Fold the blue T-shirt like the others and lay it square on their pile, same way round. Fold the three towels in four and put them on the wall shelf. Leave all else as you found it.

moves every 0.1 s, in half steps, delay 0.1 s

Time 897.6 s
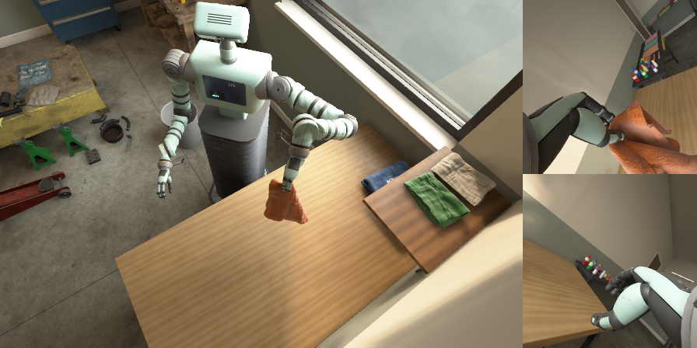C561 R399791386510578439479441422042t513512605i518567605m504567605e402785503 L525706355494597475526526593005t515474605i518449608m504463597e585709423

L501496504 B501498503
L492496502500502500500 B502498505
L487496499500504500500 B502497507
L487496497500504500500 B503496510
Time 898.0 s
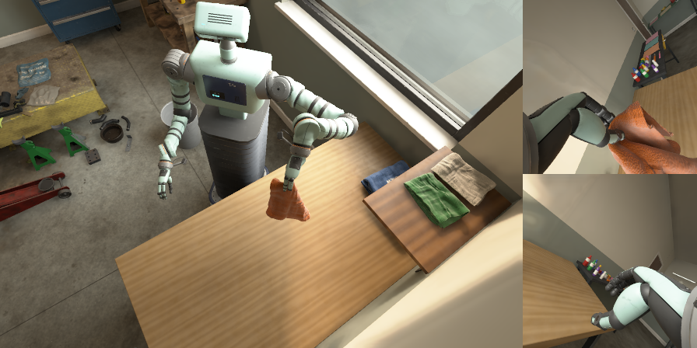C561 R399791385511578439480441422042t513512605i518567605m504567605e401785502 L526706355493597475525526593005t515474605i518449608m504463597e585709423

L487496497500504500500 B504495512
L485496497500506500500 B504494514
L483496495498506500500 B504493516
L481496496498508500500e484512481 B505493517
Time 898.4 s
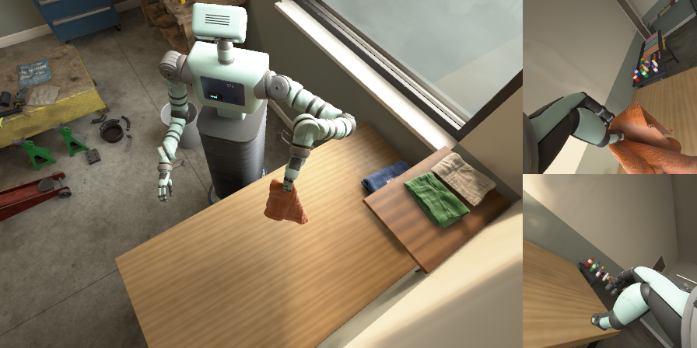C561 R401791381513578439482441421042t513512605i518567605m504567605e398785498 L525706355493597476525525593005t515474605i518449608m504463597e584710425

L479496496500508500500 B505492518
L478496494500508500500 B506492520
L478496494500508498500 B506491521
L478496492500508500500 B506491522
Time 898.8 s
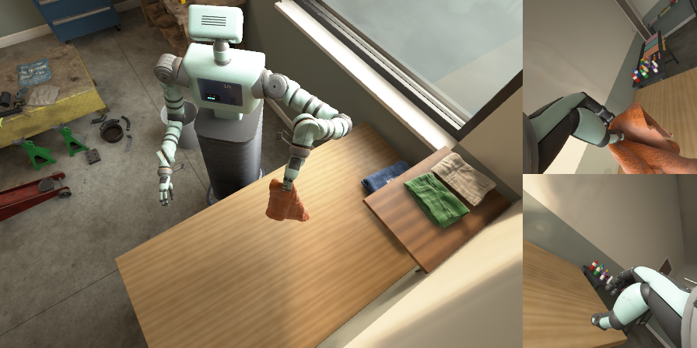C561 R403791376516578440487441420042t513512605i518567605m504567605e394785493 L525706355493597475525526593005t515474605i518449608m504463597e581712426

L476496493500510500500 B506490523
L476496495500510500500 B507490523
L474496493498510500500 B507490523
L474496491498510500500 B507490523
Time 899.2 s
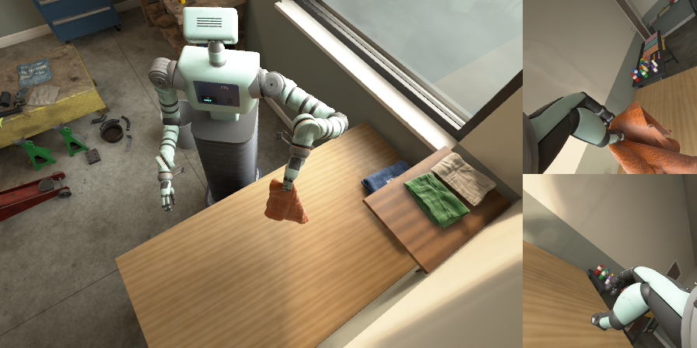C561 R406791370520578441492441419042t513512605i518567605m504567605e389785486 L525706355493597475526526593005t515474605i518449608m504463597e577713428

L476496491500510500500 B507490523
L478496492500508500500 B506491523
L478496494500508500500 B506491522
L479496496500508500500 B506491521
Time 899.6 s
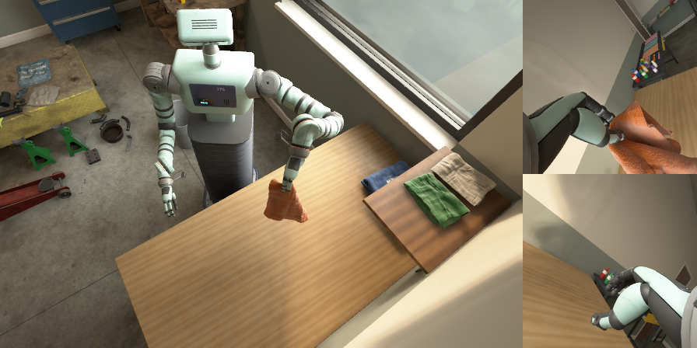C561 R410791364525578443498442419042t513512605i518567605m504567605e385785478 L525706355493597475526526593005t515474605i518449608m504463597e574714431

L481496496500508500500 B506492519
L480496494500508500500 B505493518
L482496493498506500500 B505493517
L485496497498506500500 B504493515
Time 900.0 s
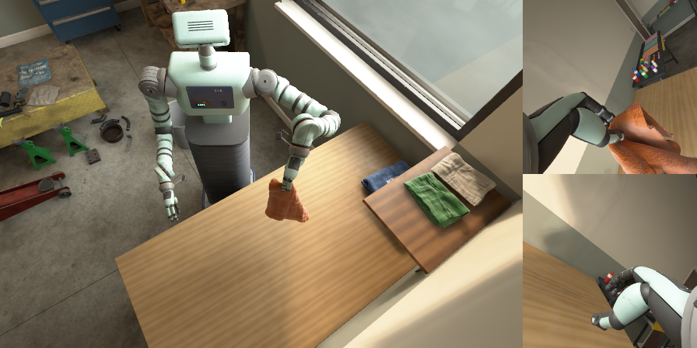C561 R414791359528578444503441419042t513512605i518567605m504567605e382785472 L525706355493597475526526593005t515474605i518449608m504463597e571715432

L487496499500506500500 B504494513
L487496499500504500500 B503495511
L489498498500504500500 B503496510
L492496500 B502497507
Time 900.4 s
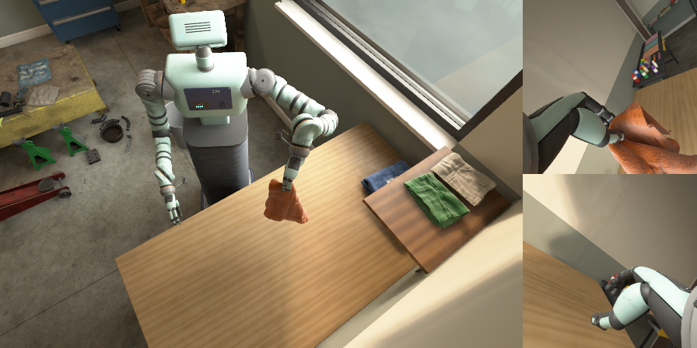C561 R417791356530578446506441419042t513512605i518567605m504567605e380785467 L524706355493597475525526593005t515474605i518449608m504463597e569715433

L494496501500502500500 B501498505
hold
L503496504e498508498
L503496504 B501499502
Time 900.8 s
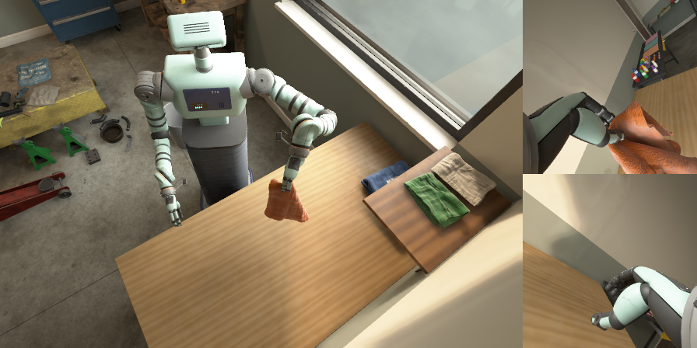C561 R418791355531578446508441419042t513512605i518567605m504567605e379785465 L525706355493597475525526593005t515474605i518449608m504463597e568715434

L498496500 B501499504
L491496498500502498500 B501498506
L489496496500504498500 B501497508
L487496497500504500500 B502496510
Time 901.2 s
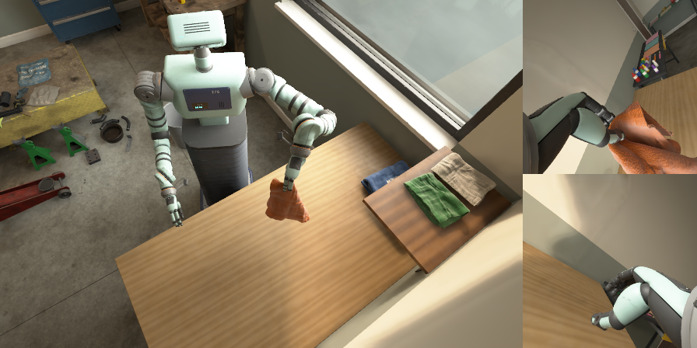C561 R419791354532578447509441419042t513512605i518567605m504567605e379784464 L526706355493597475525526593005t515474605i518449608m504463597e568716434

L485496495500504500500 B502495512
L482496493500506500500 B503495513
L482496493500506500500 B503494515
L482498491500506500500 B503493517
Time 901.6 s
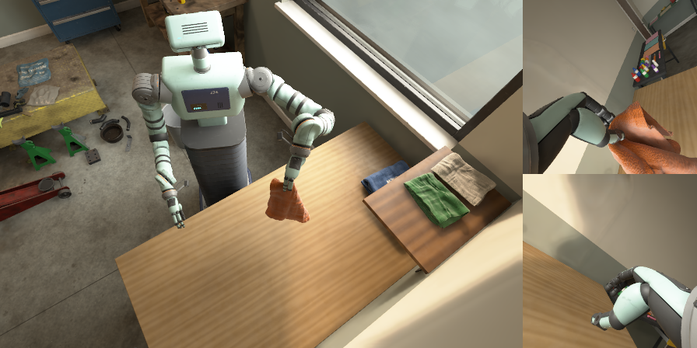C561 R421791352534578448512441420042t513512605i518567605m504567605e377784461 L525706355493597475525526593005t515474605i518449608m504463597e566716435

L480496490500508500500 B503493518
L478494490500508500500 B504493519
L478496490500508500500 B504492520
L477498488498508500500 B504492521
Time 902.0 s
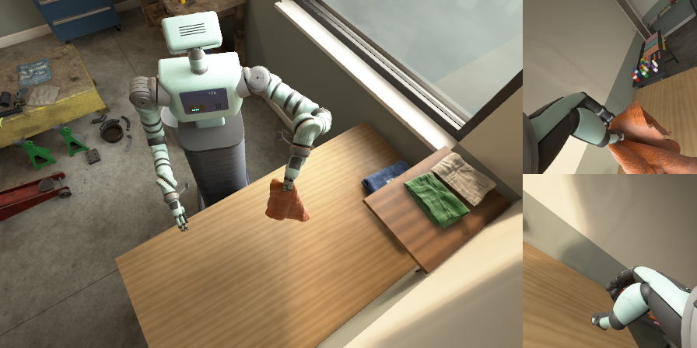C561 R425791349536578450516441421042t513512605i518567605m504567605e376784455 L525706355493597475525526593005t515474605i518449608m504463597e563716437

L475496489498508500500 B505492522
L475496489500510500500 B505491523
L477498486500510500500 B504491523
L475496487500510500500 B504491523
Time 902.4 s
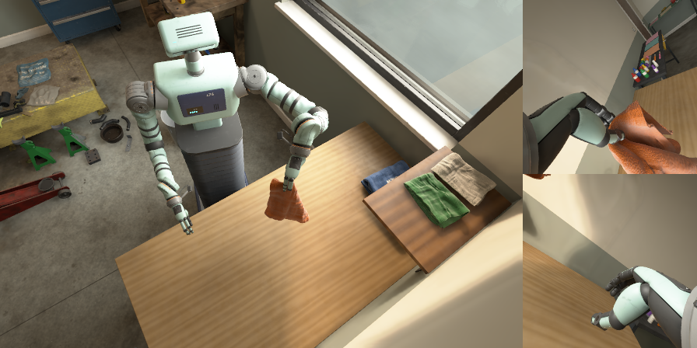C561 R431791345540578452521441422042t513512605i518567605m504567605e374784448 L526706355493597475525526593005t515474605i518449608m504463597e560716438

L473494489500510500500 B505491524
L475496489500508500500 B505491524
L475498487500508500500 B505491523
L477498486498510498500e486506480 B504491523
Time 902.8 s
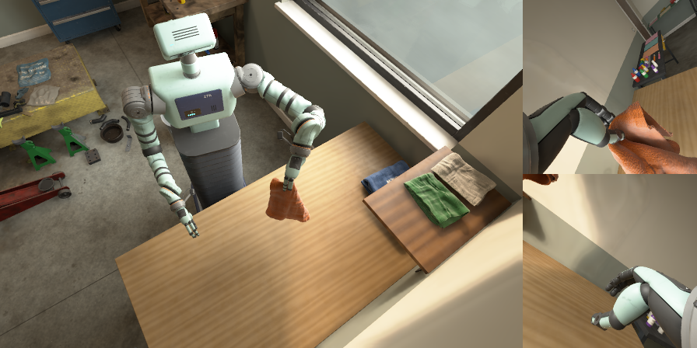C561 R437791342543578455527441424042t513512605i518567605m504567605e373784440 L526706355493597475525526593005t515474605i518449608m504463597e556716440

L477496488498510498500e486506480 B504491522
L478494490500508500500e486502480 B504491521
L478496490500508500500 B504492521
L480496490500508500500 B504493520
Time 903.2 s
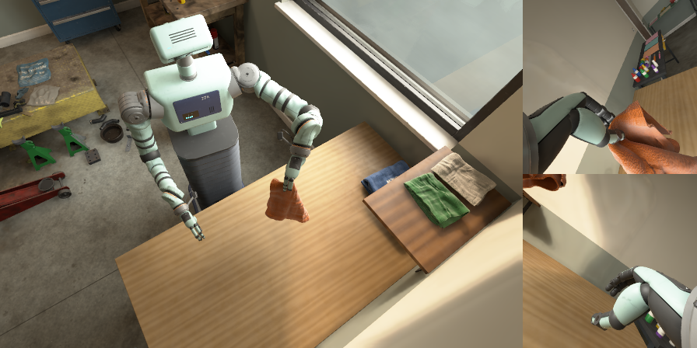C561 R442791340546578458532441425042t513512605i518567605m504567605e372784433 L526706355494597475525526593005t515474605i518449608m504463597e552717441

L482496491500508500500 B504493518
L484498493500506500500 B503493516
L484498493500506500500 B503494515
L482496493500506500500 B503495514
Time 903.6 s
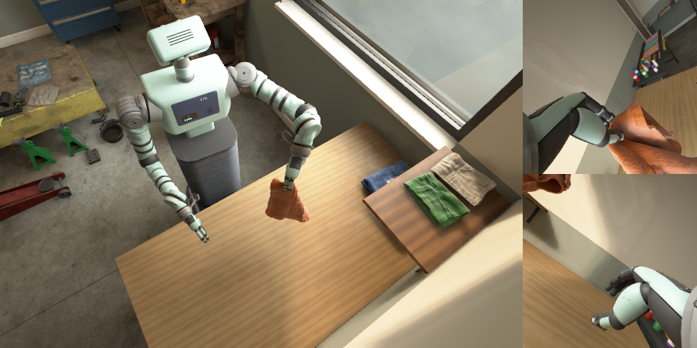C561 R448791337548578461536442428042t513512605i518567605m504567605e372784427 L526706355493597475525526593005t515474605i518449608m504463597e549716442

L485496495500504500500 B502495512
L489496496500504500500 B502496510
L491496498 B502497508
L494496499 B501498506
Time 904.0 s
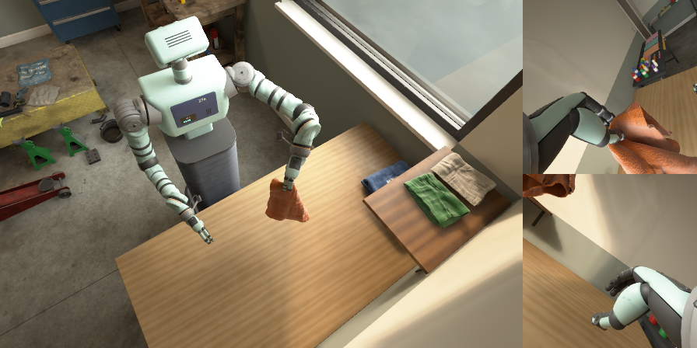C561 R451791336550578463539441429042t513512605i518567605m504567605e372784423 L525706355493597475525526593005t515474605i518449608m504463597e547716442

L496496501498502500500 B500498504
L496496503 B500499503
hold
hold
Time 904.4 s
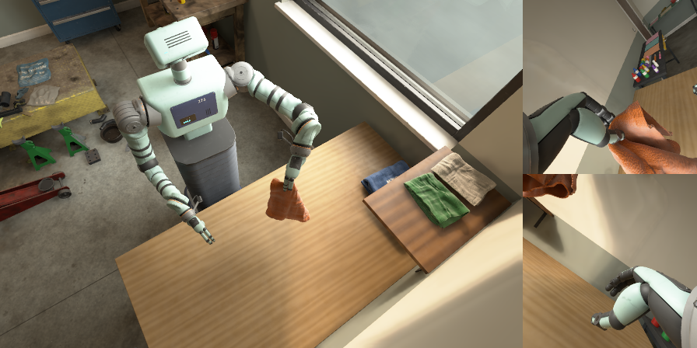C561 R452791336550578464540441430042t513512605i518567605m504567605e372784421 L526706356493596475525526593005t515474605i518449608m504463597e547716443

hold
hold
hold
R498502502 L496494503
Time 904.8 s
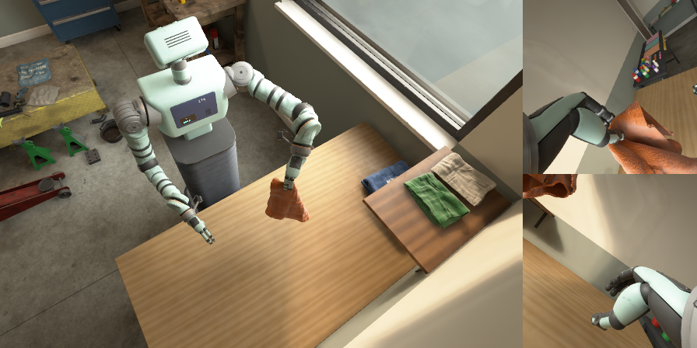C561 R452791336550578464540441430042t513512605i518567605m504567605e372784421 L526706356493596475525526593005t515474605i518449608m504463597e547716443

R498510502e500512498 Le501502496
R498518502e499524496 Le500506492
R498524500e501532496 Le502510489
R498528500e502534498 L498492500e502508489
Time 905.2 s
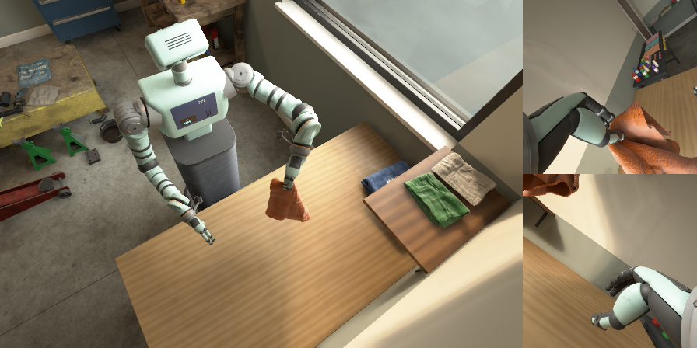C561 R452794336550578464540442430042t513512605i518567605m504567605e372787421 L526706356493597475525526593005t515474605i518449608m504463597e547717442

R498532500e502538498 Le501508487
R498534500e501540496 Le501510487
R498534502e501540496 Le501510487
R498530502e502538498 Le502510489
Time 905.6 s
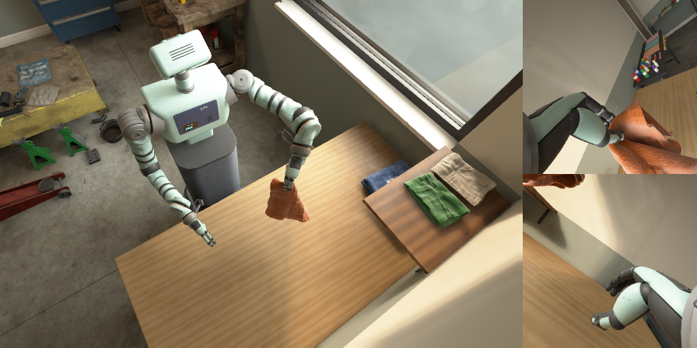C561 R452802336550578464540442429042t513512605i518567605m504567605e371795421 L526706356493597475525526593005t515474605i518449608m504463597e547719440

R498526502e501534496 Le502510489
R498520502e501528496 L498496502e500508492
R498514500e502518498 L498498502e501508494
R498506500e502510498
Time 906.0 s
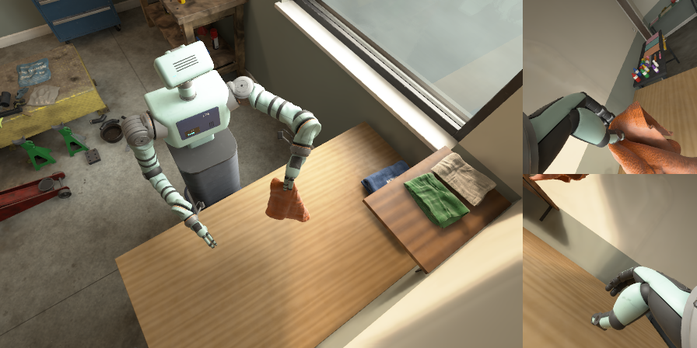C561 R452809336550578464540442430042t513512605i518567605m504567605e371803421 L526706356493596475525526593005t515474605i518449608m504463597e548721438

Re500502498
hold
hold
hold
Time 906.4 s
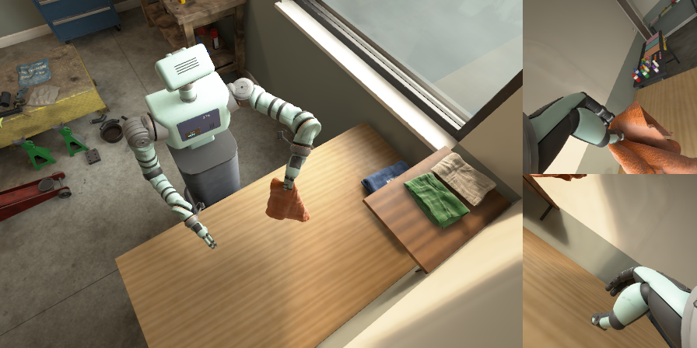C561 R452810336551578464540441430042t513512605i518567605m504567605e371804421 L526706356493596474525526593005t515474605i518449608m504463597e548722438

hold
hold
Re487498484
Re459490458
Re440480435
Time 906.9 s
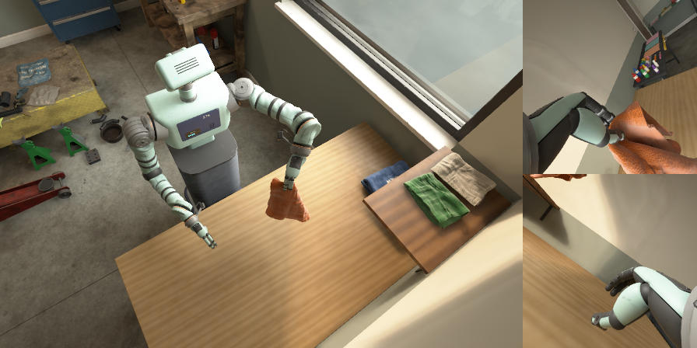C561 R452810336550578464540441430042t513512605i518567605m504567605e370804420 L526706356493596475525526593005t515474605i518449608m504463597e548722437

Re438472425
R498498502e443464420
Re450458416
Re458450415
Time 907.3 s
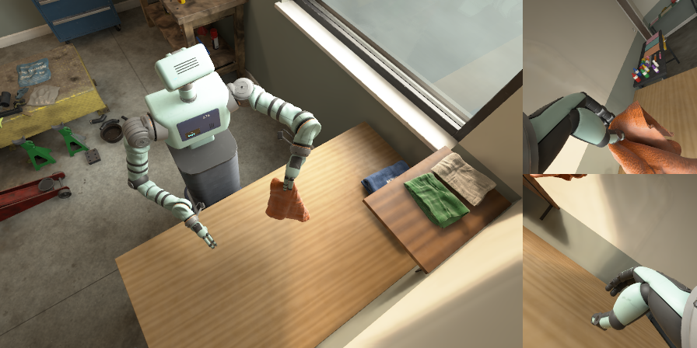C561 R452810336550578463540441430042t513512605i518567605m504567605e357798405 L526706356493596475525526593005t515474605i518449608m504463597e548722438

Re465442411
Re475434409
Re486428411
Rt500502500e496424413
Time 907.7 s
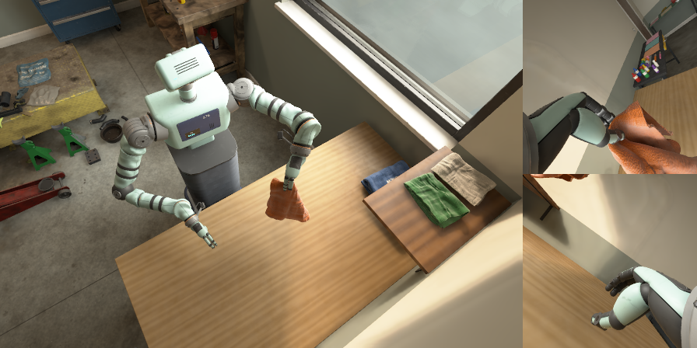C561 R452810336550578463540441430042t513512605i518567605m504567605e349786386 L526706356493596475525526593005t515474605i518449608m504463597e548722438

R507484505507502493500t500506500i500495500m500495500e505446438
R519462512512504481500e510484478
R526448519515506474500e512508500
R528446519515506472500t500503499i500499500m500499500
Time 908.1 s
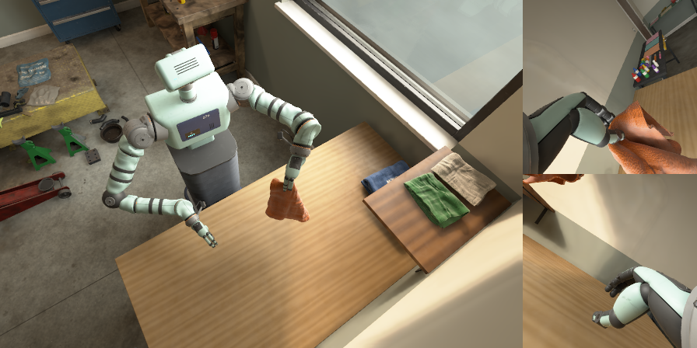C561 R454806337555576465535441427035t513516605i518564605m504564605e349775374 L526706355493597475525526593005t515474605i518449608m504463597e548722438

R528446519517506472500t501509498i500495499m500498499
R528446519517506472500t500502499i500499500m500499500
R528448519515506472500t500508499i500495500m500497500
R528448519514506470500t499495501i500501501m500499501e529524512
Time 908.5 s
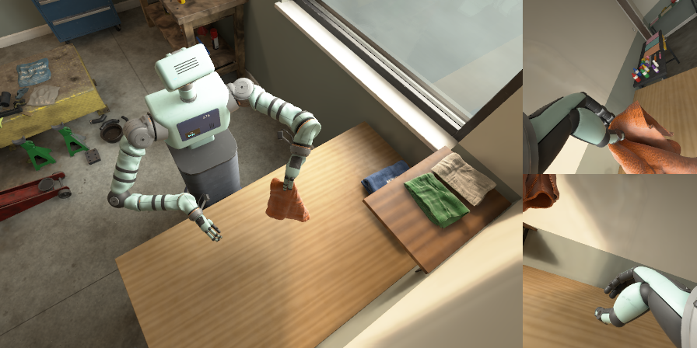C561 R461794341569567471519445418025t513522603i518560604m504561604e352780376 L526706356493596475525526593005t515474605i518449608m504463597e548722438

R528446519514508470500e533524512
R528446519515508472500t500494501
R528448519515506472500
R528448519515506472500
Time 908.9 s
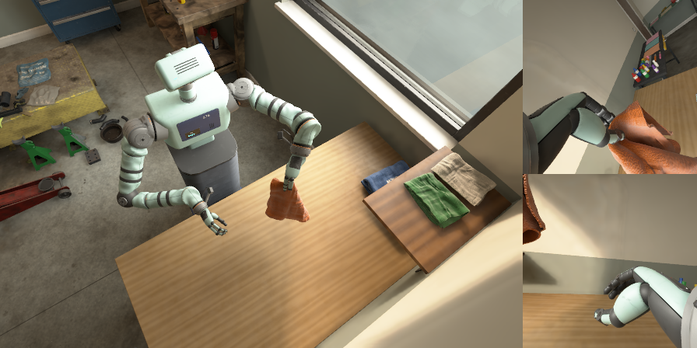C561 R468783345580554474503453412029t512519604i518560605m504560605e360785379 L526706356493596475525526593005t515474605i518449608m504463597e548722438

R528450517515506472500
R527458513514506477500e546520513
R527462511512506479500e547514511
R529462510510506480500e548514515
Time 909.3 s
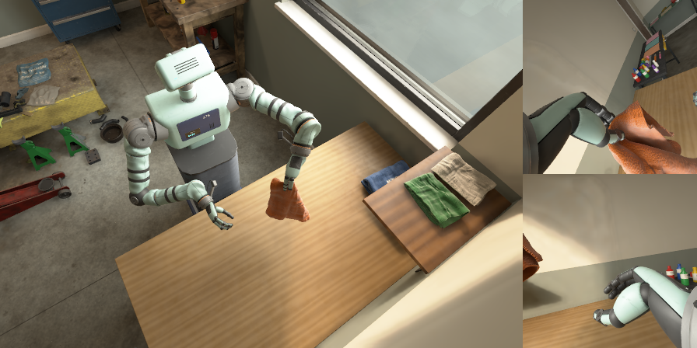C561 R475772348588540476491464407030t513518604i518561605m504560605e370791383 L526706356493596475525526593005t515474605i518449608m504463597e548722438

R528462508510504480500e548514517
R526464509510504480500e548512517
R527464511510506480500e550510516
R529464510510506480500
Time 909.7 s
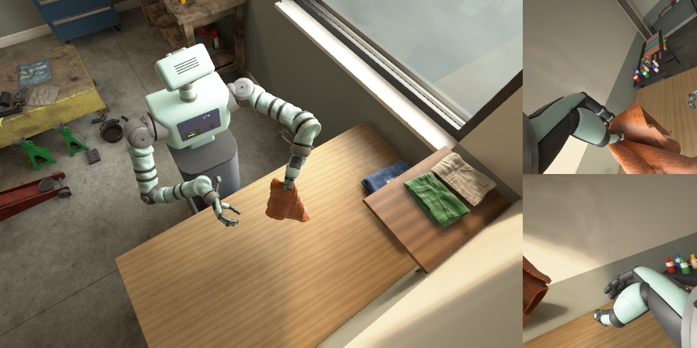C561 R482764349593528475482474405030t513518604i518561605m504560605e380794387 L526706356493596475525526593005t515474605i518449608m504463597e548722438

R529464510512504479500e549502510
R526462509512504479500e548496504
R526464509510506480500e549496510
R529464510510506480500
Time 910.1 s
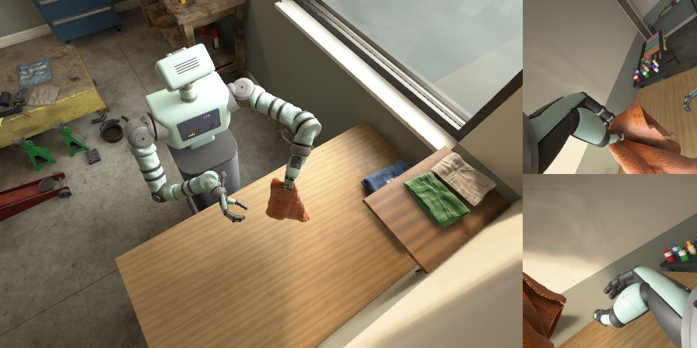C561 R489756351595515473475485404030t513518604i518561605m504560605e392795389 L526706356493596475525526593005t515474605i518449608m504463597e548722438

R529464510510504480500
R526464509512504479500
R518472507509504484500
R507486505
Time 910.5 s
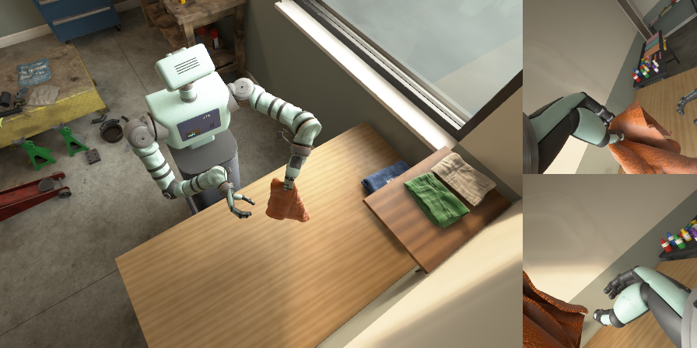C561 R495748353595503470470498405030t513518604i518561605m504560605e403794394 L526706356493596475525526593005t515474605i518449608m504463597e548722438

hold
hold
hold
R496496501
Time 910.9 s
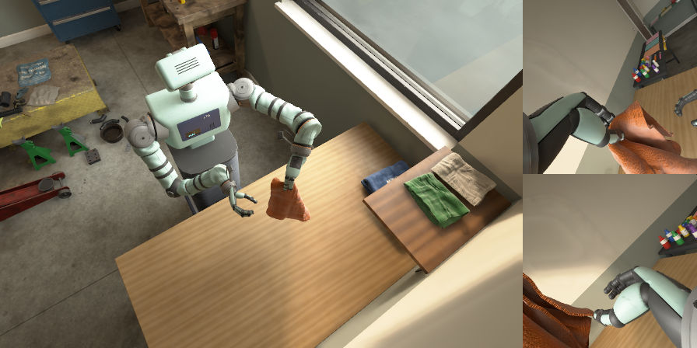C561 R497747353595500469469500405030t513518604i518561605m504560605e405794395 L526706356493596475525526593005t515474605i518449608m504463597e548722438

hold
hold
hold
hold
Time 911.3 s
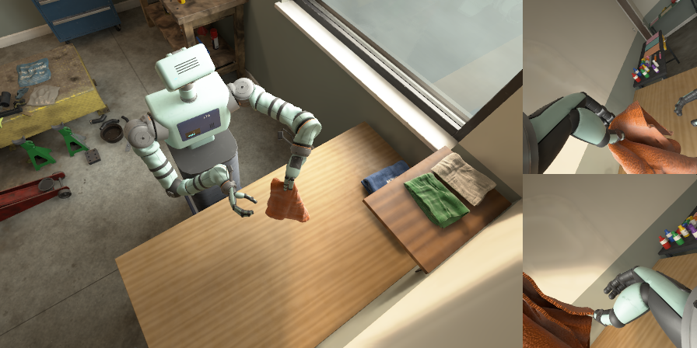C561 R497747353595500469469500405030t513518604i518561605m504560605e405794395 L526706356493596475525526593005t515474605i518449608m504463597e548722438

hold
hold
hold
hold
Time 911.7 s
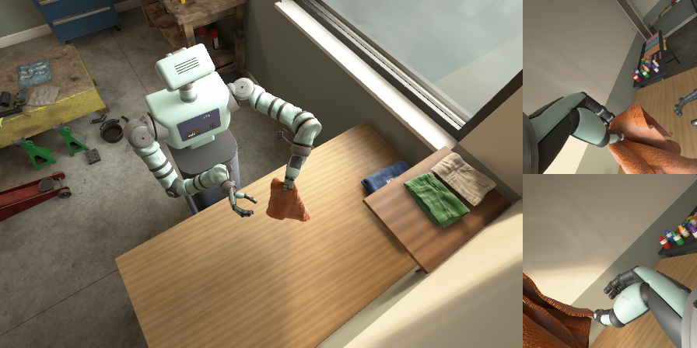C561 R497747353595500469469500405030t513518604i518561605m504560605e405794395 L526706356493596475525526593005t515474605i518449608m504463597e548722438

hold
hold
hold
R509496506500504500500e516494501
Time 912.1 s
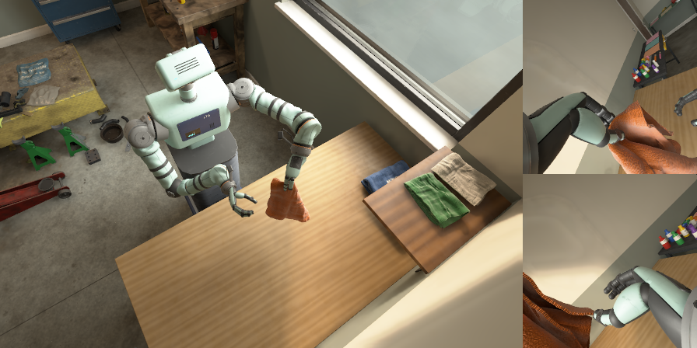C561 R497747353595500469469500405030t513518604i518561605m504560605e405794395 L526706356493596475525526593005t515474605i518449608m504463597e548722438

R520492510500510500500e530488498
R527490513500512500500e535482493
R527492511500512500500e535480491
R524492507500512500500e531480494
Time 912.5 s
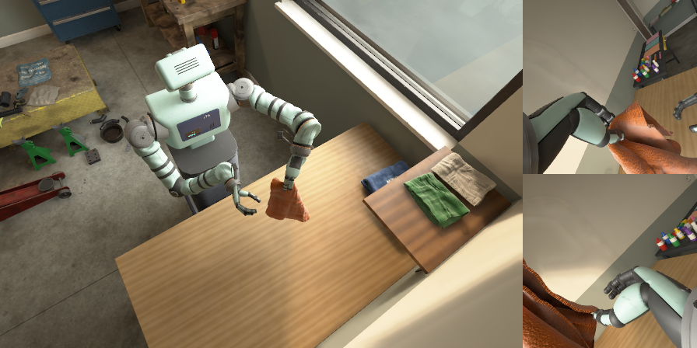C561 R501746354593500464464500407030t513518604i518561605m504560605e410792395 L526706356493596475525526593005t515474605i518449608m504463597e548722438

R519492502500510500500e527482494
R516494497500506500500e520482490
R512496491500506500500e516484487
R512496487500506500500e515482485
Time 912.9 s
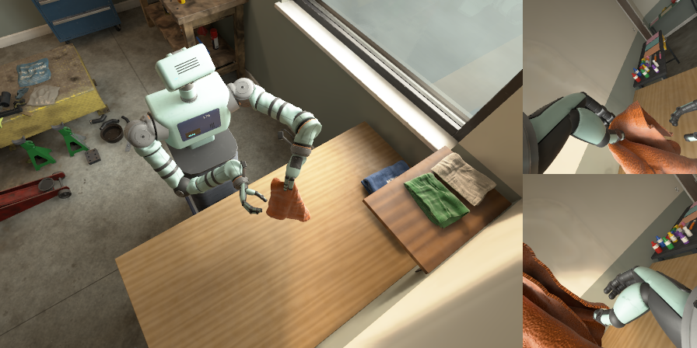C561 R506745355590500457457500410030t513518604i518561605m504560605e416788393 L526706356493596475525526593005t515474605i518449608m504463597e548722438

R512496487500506500500e515484483
R512496487e510484481
R510496488e506484480
R508496488e505484483
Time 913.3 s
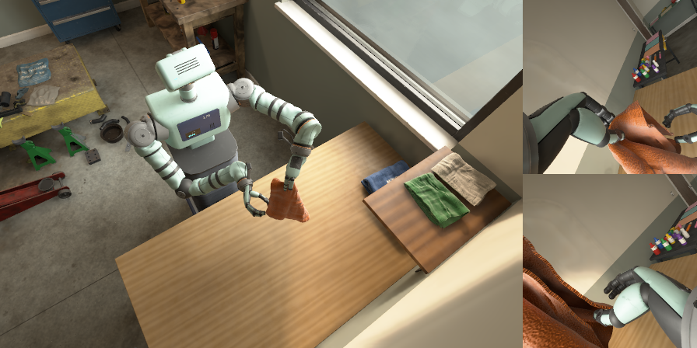C561 R509745351588500453453500412030t513518604i518561605m504560605e419784390 L526706356493596475525526593005t515474605i518449608m504463597e548722438

R506496489e505486485
R508498488
R508498490
hold
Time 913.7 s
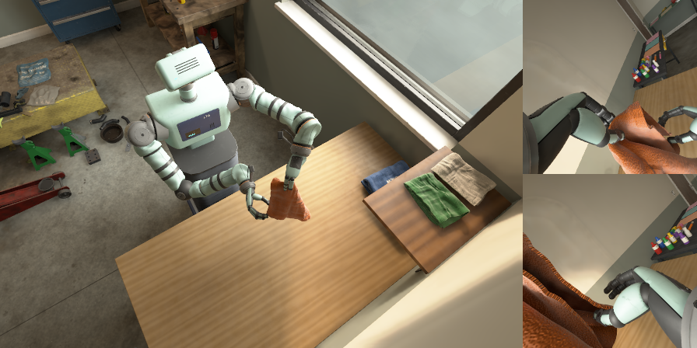C561 R512745348589500453453500411030t513518604i518561605m504560605e420781387 L526706356493596474525526593005t515474605i518449608m504463597e548722438

R498496498
hold
hold
hold
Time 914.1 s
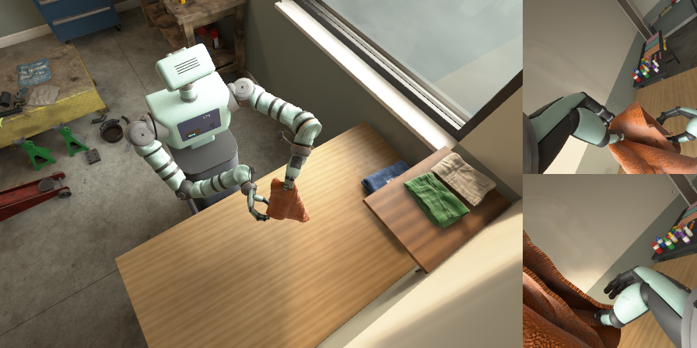C561 R513745347589500453453500411030t513518604i518561605m504560605e421781386 L526706356493596475525526593005t515474605i518449608m504463597e548722438

hold
hold
hold
R494496501
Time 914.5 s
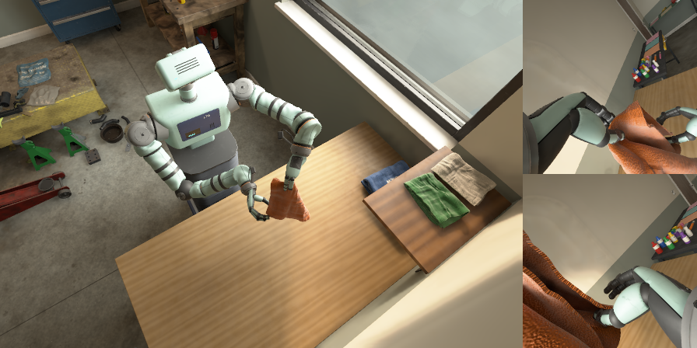C561 R513745347589500453453500411030t513518604i518561605m504560605e421781386 L526706356493596475525526593005t515474605i518449608m504463597e548722438

hold
hold
hold
hold
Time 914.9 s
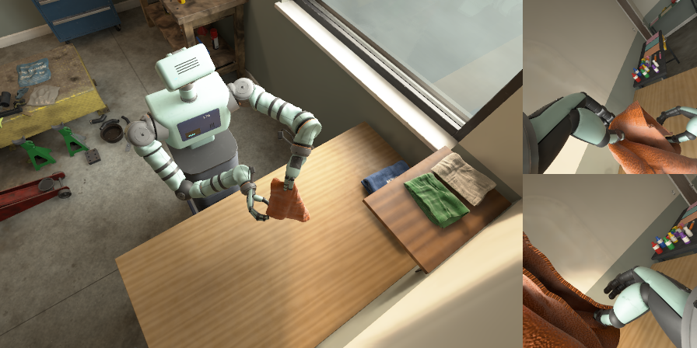C561 R512745347589500453453500411030t513518604i518561605m504560605e421781386 L526706356493596475525526593005t515474605i518449608m504463597e548722438

hold
hold
hold
hold
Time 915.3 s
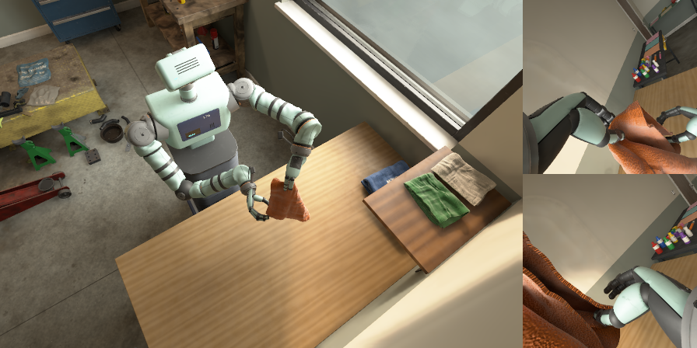C561 R512745347589500453453500411030t513518604i518561605m504560605e421781386 L526706356493596475525526593005t515474605i518449608m504463597e548722438

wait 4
R499498504t500504500i500496500m500496500
R499500506t500506500i500495500m500495500
Ri500494500m500495500
Rt500505500i500494500m500494500
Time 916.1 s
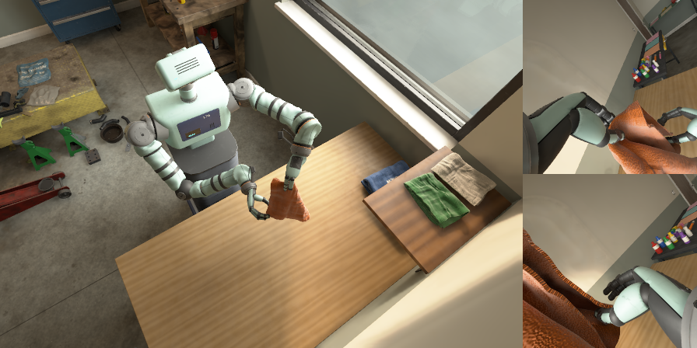C561 R513745348589500453453500411022t513522604i518557605m504557606e421781387 L526706356493596475525526593005t515474605i518449608m504463597e548722438

Rt500504500i500494500m500494500
Rt500504500i500494500m500494500
Rt500504500i500494500m500494500
Rt500504500i500494500m500494500
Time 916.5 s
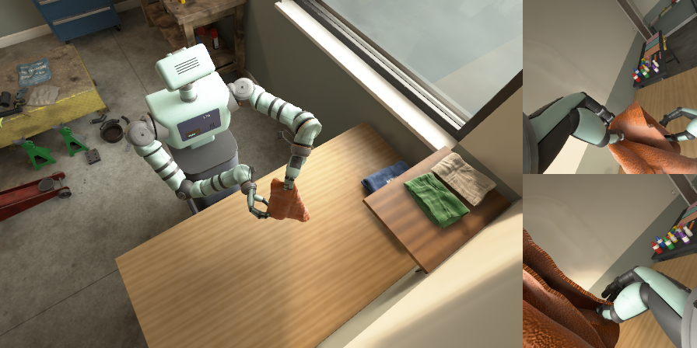C561 R513746348589500453453500411012t513526605i518551606m504551606e421781387 L526706356493596475525526593005t515474605i518449608m504463597e548722438

Rt500504500i500494500m500494500
Rt499505500i500494499m500494499
Rt499505500i500493499m500494500
Rt499506499i500493498m500494499
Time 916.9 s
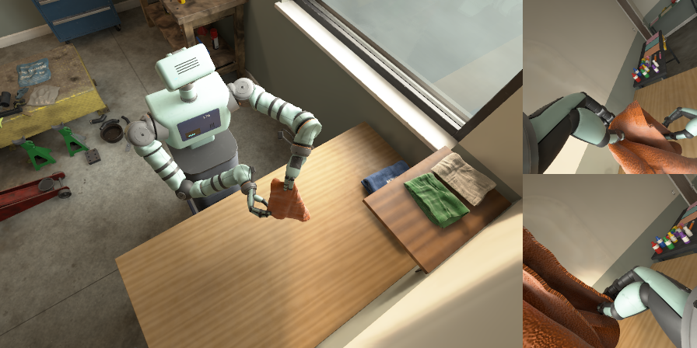C561 R513746348589500453453500411002t513529605i518545606m504544606e421781387 L526706356493596475525526593005t515474605i518449608m504463597e548722438

Rt500502499
Rt500511496i499493497m500496497
Rt501520493i498488495m500494496
Rt502526490i497485493m500492495
hold
